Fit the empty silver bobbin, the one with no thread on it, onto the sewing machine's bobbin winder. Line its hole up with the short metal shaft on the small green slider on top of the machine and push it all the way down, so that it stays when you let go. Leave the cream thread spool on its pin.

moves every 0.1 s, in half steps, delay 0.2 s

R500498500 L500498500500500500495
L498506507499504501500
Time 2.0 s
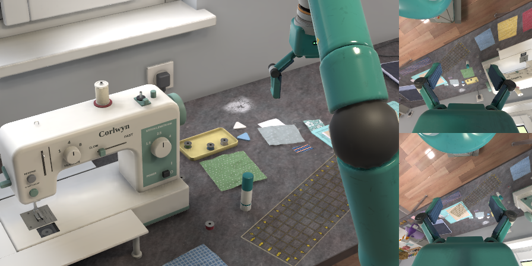C534 R618634487500600500400500491096e671611455 L546634479500600500400500491096e555612418

L492518518496510504491
L487534533493516507500
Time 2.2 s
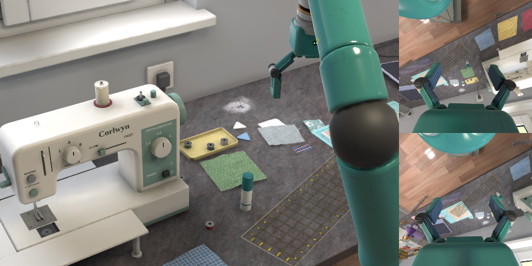C534 R618634487500600500400500491096e671611455 L546634479500600500400500491095e555612418

R500498500 L484548547491522511495
L479556557490528512500
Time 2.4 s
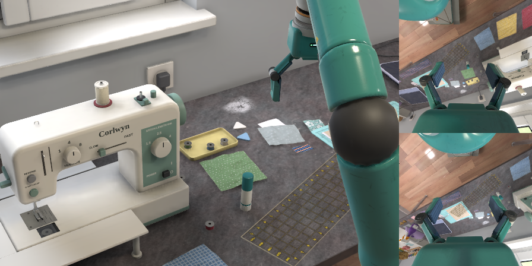C534 R618634487500600500400500491096e671611455 L545637482498600498400498496087e555612420

L478562561488532514495
L476564563488532514500
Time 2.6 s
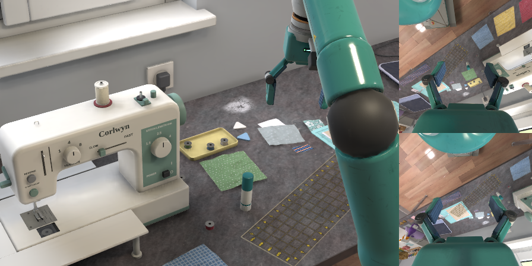C534 R618634487500600500400500491096e671611455 L543643488493600494400494506082e555612424

L476566563487532515495
L476566563489532515500
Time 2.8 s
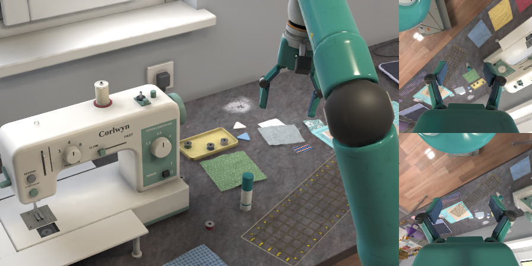C534 R618634487500600500400500491096e671611454 L541650495488599490402489519077e555612430

L478564564489532515495
L475564564489532515500
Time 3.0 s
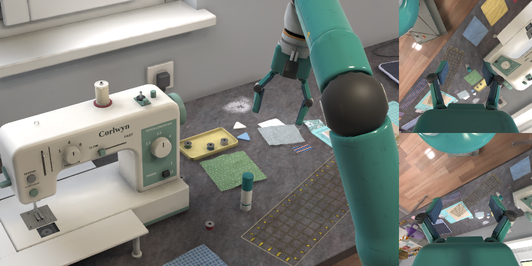C534 R618634487500600500400500491096e671611454 L538658502481597487406485531072e555613437

L475564564489532515496
L475564564488532514500
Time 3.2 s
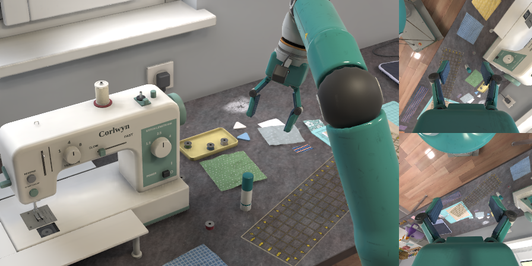C534 R618634487500600500400500491096e671611454 L535665509474595486412482543068e555615444

L473564563488532514495
L473566563489532515500
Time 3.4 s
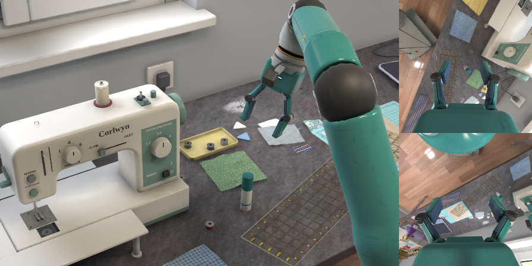C534 R618634487500600500400500491096e671611454 L532673516467593485419480554064e555617451

L473566563489532515495
L473564563489532515500
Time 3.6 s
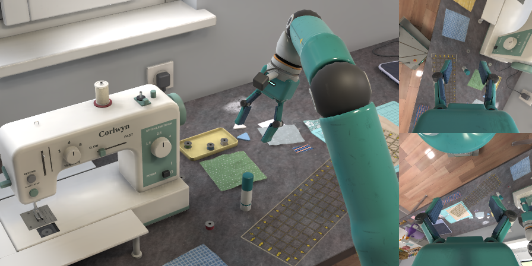C534 R618634487500600500400500491096e671611454 L529681523460590484427479565058e555620459

L472564561489532515496
L472564561488532516500
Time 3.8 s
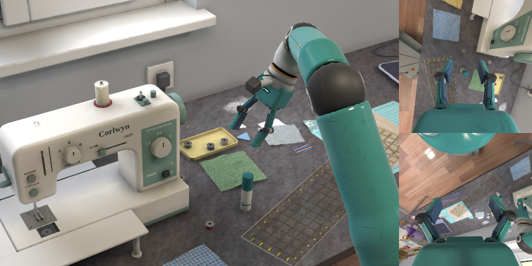C534 R618634487500600500400500491096e671611454 L526688530454587485437479574054e555624466

L472564561489532515495
L472566561488532514500
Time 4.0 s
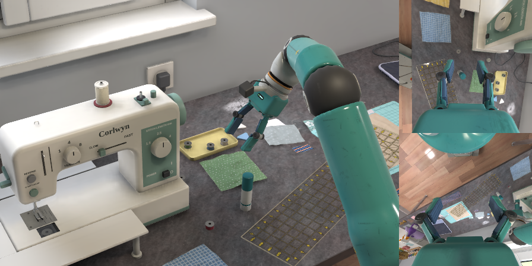C534 R618634487500600500400500491096e671611454 L523696537447584487447479583050e556629473

L469566561488532514495
L468566560489532515500
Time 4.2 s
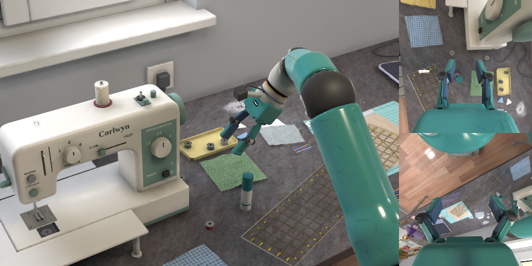C534 R618634487500600500400500491096e671611454 L520704544441580490459481589044e556635479

L467566558489532515500
L467566558489532515500
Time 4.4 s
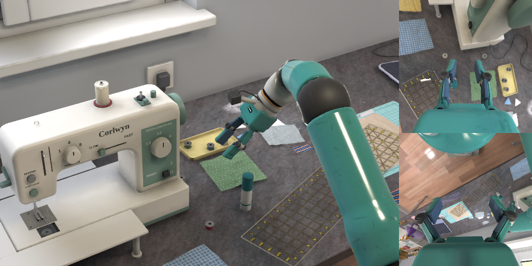C534 R618634487500600500400500491096e671611454 L517711551436577493471484594040e556641486

L465566557489532515500
L460566554489532515500
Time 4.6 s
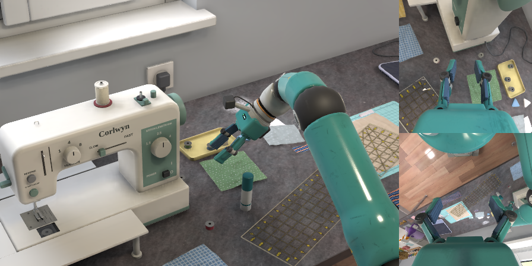C534 R618634487500600500400500491096e671611454 L513719557432573498484488598040e556649491

L457566551489534515500
L459560544490530512500
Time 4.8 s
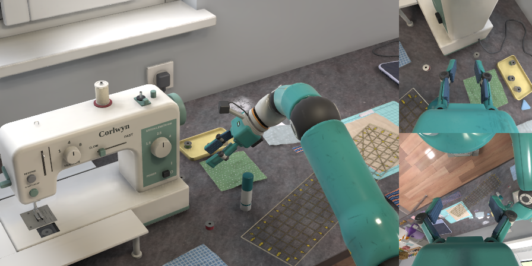C534 R618634487500600500400500491096e671611454 L509727564428569503496492600040e555657495

L462552532493522510500
L468536521498514507500
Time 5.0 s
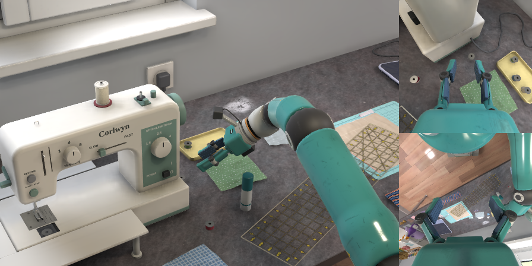C534 R618634488500600500400500491096e671611454 L504735569425566508509497600040e555665498

L477522510
L487508504
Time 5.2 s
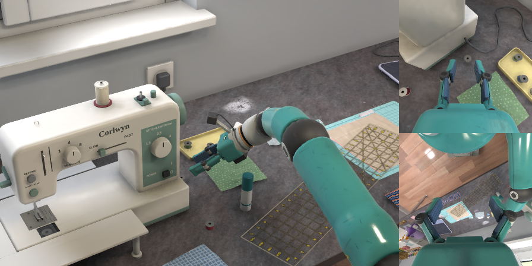C534 R618634488500600500400500491096e671611454 L500741572424564512516501599040e554672500

hold
hold
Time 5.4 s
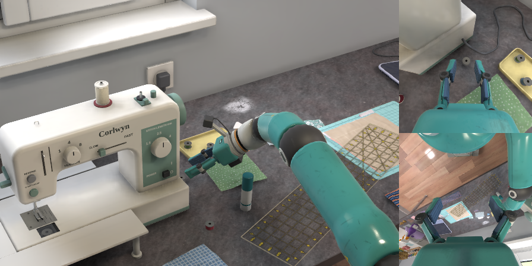C534 R618634487500600500400500491096e671611454 L498743573423563513517500599040e553676500

L500496500
hold
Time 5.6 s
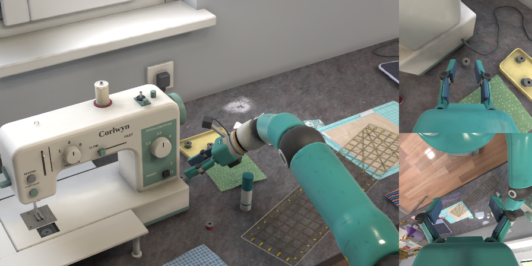C534 R618634487500600500400500491096e671611454 L498743573423563513517500599040e553677501

L497498500500500500492
L486502502
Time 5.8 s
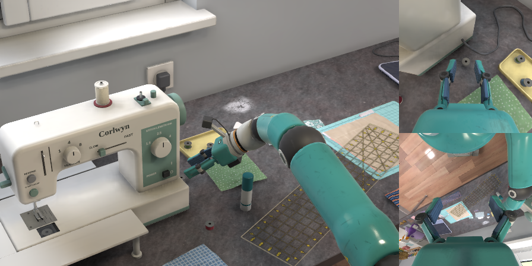C534 R618634487500600500400500491096e671611455 L498743573423563513517500599040e553677501

L474510505
L473520506
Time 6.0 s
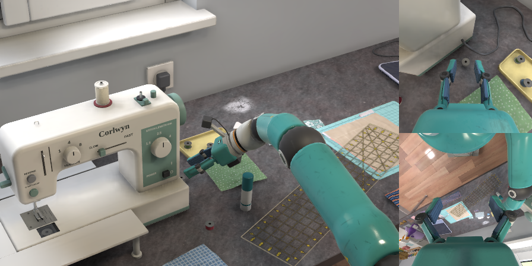C534 R618634487500600500400500491096e671611455 L497743573423563513517500599035e553677501

L477524505
L484522504
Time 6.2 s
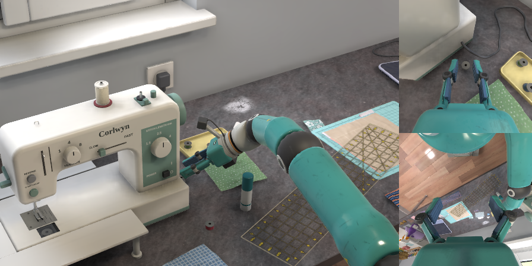C534 R618634487500600500400500491096e671611455 L494745574423563513517500599032e552680501

L493516501
L500510500
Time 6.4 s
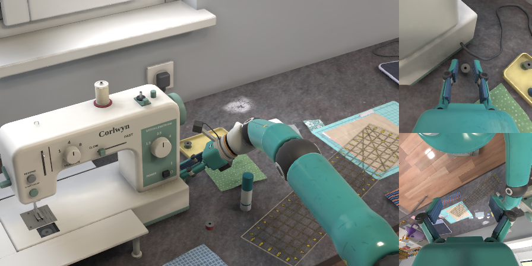C534 R618634488500600500400500491096e671611455 L492748575423563513517500599032e552685501

L500504500
L500502500
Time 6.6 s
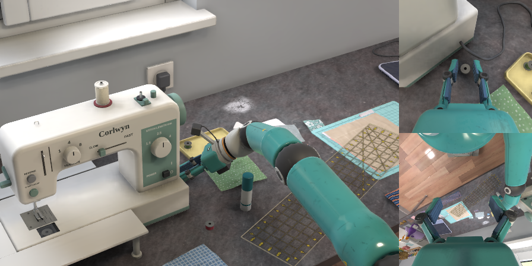C534 R618634487500600500400500491096e671611455 L491750575423563513517500599032e552688502

hold
hold
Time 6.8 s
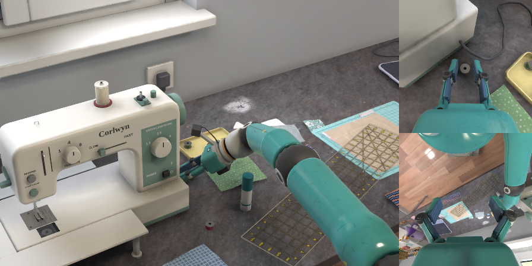C534 R618634487500600500400500491096e671611455 L491751575423563513517500599032e552689502

L500496497500500500468
hold
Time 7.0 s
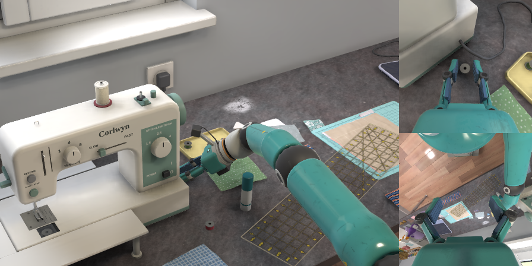C534 R618634487500600500400500491096e671611455 L491751575423563513517500599032e552689502

hold
L500498500
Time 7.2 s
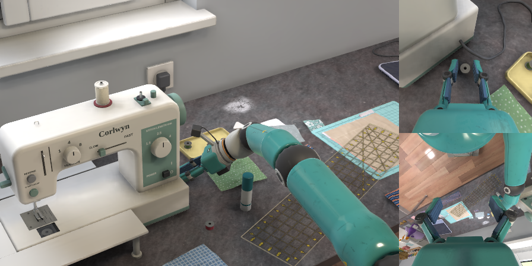C534 R618634487500600500400500491096e671611455 L491751575423563513517500599031e552689502

hold
hold
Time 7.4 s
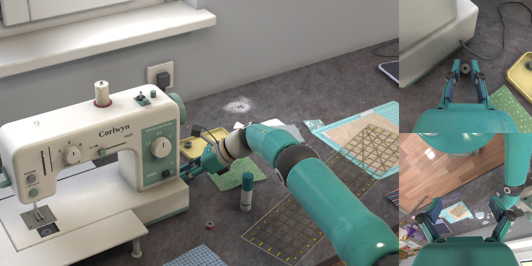C534 R618634487500600500400500491096e671611455 L491751575423563513517500599021e552689502

hold
hold
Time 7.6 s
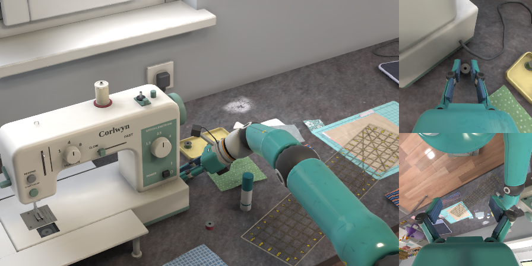C534 R618634487500600500400500491096e671611455 L491751575423563513517500599021e552689502

hold
hold
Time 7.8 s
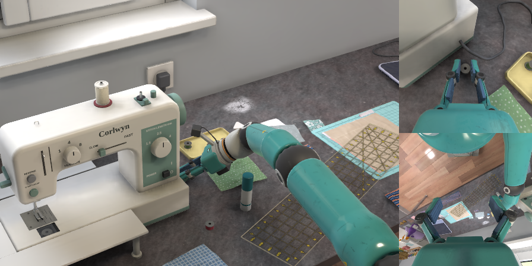C534 R618634487500600500400500491096e671611455 L491751575423563513517500599021e552689502

L500496497
hold
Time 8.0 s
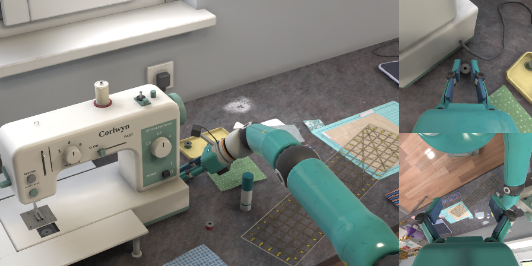C534 R618634487500600500400500491096e671611455 L491751575423563513517500599021e552689502

hold
L501494499
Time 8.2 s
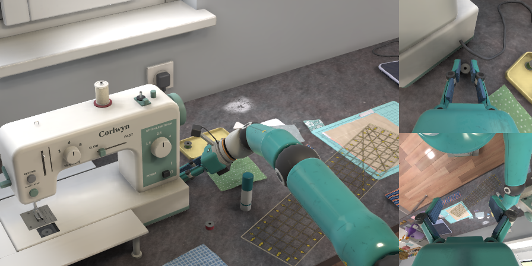C534 R618634487500600500400500491096e671611455 L491751575423563513517500599021e552689502

L510480499
L520462498
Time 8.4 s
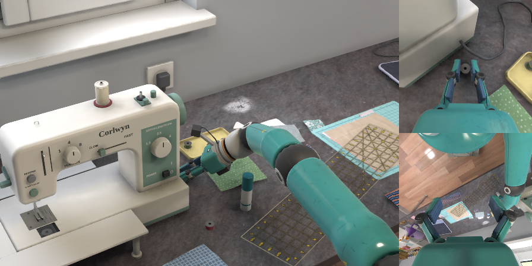C534 R618634487500600500400500491096e671611455 L491751575423563513517500599021e552689502

L527438497
L530420497
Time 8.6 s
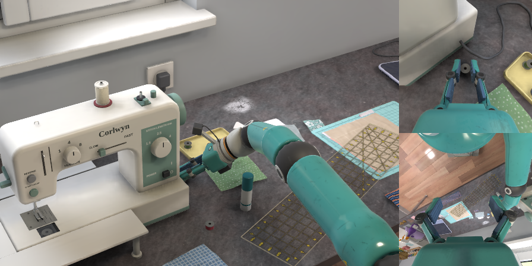C534 R618634488500600500400500491096e671611455 L493749575423563513517500599021e552687501

L528404498
L525398501
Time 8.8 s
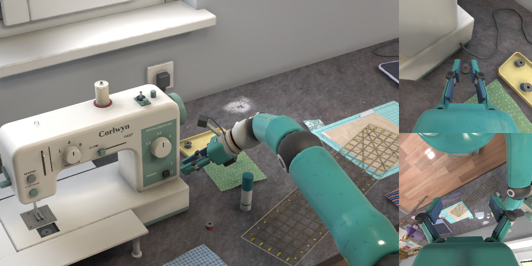C534 R618634488500600500400500491096e671611455 L496741575423563514517500598021e552680501

L520394504500504500500
L515394505500508500500
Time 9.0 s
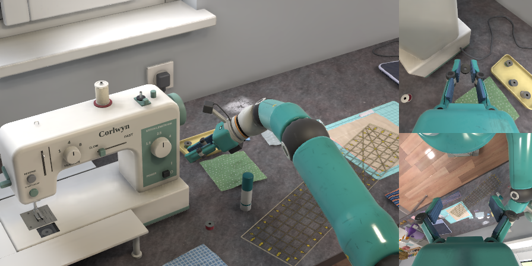C534 R618634487500600500400500491096e671611455 L499730575423563514517500598021e554672500

L511392503500508500500
L510392502500510500500
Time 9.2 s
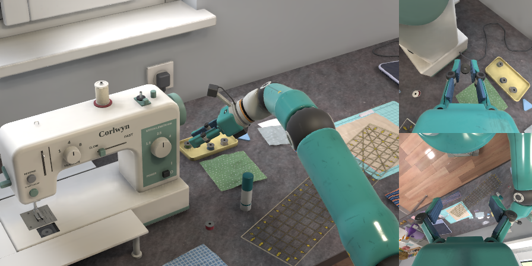C534 R618634488500600500400500491096e671611455 L501719575424563515520500598021e555665498

L506392500500510500500
L503392497500508500500
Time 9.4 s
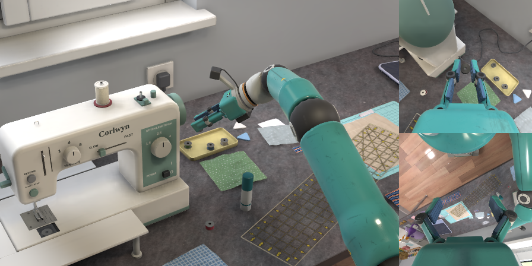C534 R618634487500600500400500491096e671611455 L502707576424563518523500597021e556658496

L499392493500508500500
L498394489500510500500
